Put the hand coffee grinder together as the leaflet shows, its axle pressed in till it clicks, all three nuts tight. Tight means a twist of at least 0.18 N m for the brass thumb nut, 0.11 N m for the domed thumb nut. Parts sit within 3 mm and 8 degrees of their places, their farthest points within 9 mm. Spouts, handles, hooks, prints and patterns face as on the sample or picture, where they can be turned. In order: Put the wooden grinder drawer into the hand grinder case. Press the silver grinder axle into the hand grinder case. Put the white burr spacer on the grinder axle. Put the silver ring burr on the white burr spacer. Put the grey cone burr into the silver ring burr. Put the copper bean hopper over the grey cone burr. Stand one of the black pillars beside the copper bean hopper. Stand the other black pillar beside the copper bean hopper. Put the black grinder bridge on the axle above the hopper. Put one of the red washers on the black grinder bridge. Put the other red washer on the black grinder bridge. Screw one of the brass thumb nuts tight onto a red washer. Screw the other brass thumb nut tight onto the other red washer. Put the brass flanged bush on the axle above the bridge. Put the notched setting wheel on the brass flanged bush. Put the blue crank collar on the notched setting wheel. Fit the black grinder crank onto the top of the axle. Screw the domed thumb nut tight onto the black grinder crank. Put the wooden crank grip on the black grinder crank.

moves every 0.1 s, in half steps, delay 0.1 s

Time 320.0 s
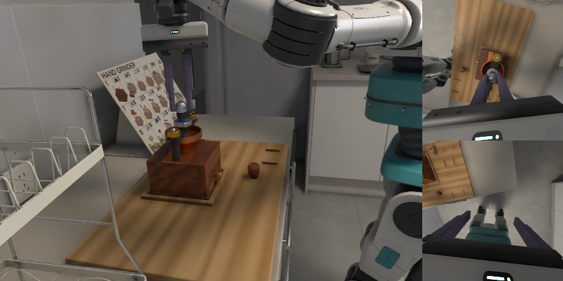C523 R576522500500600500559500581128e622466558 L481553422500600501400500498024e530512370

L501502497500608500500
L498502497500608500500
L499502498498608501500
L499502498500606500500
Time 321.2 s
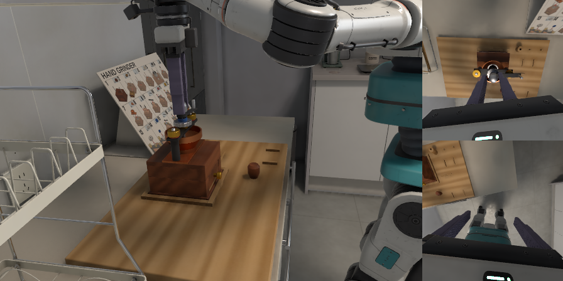C523 R576522500500600500559500581128e622466558 L481554421500600500499500600034e530512370

L498500501500390500500
L498500501500390500500e502496499
L500500500500390500500
L500500500500392500500
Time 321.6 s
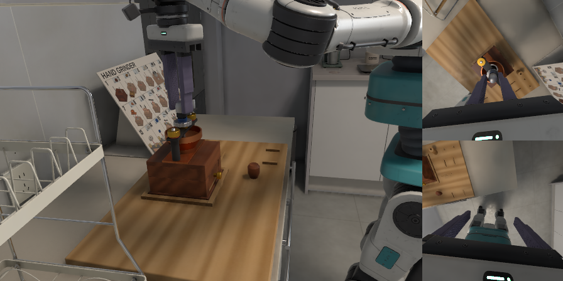C523 R576521500500600500559500581128e622465558 L481554422500600501425500566034e530512370

L500502500500392500500
L500500500500390500500
L500500500500390500500
L500500500500390500500e503494501
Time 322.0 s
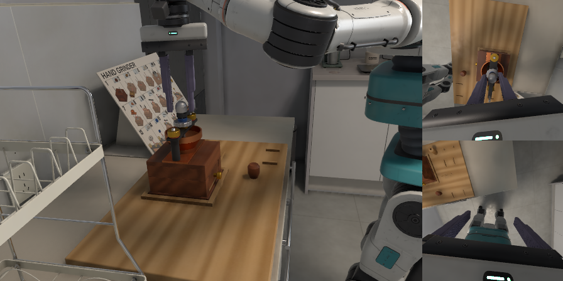C523 R576522500500600500559500581128e622465558 L481554422500600500400500490034e530512370

L500500500500392500500
L502500499499392498500
L502500499499390498500
L500500500500390500500
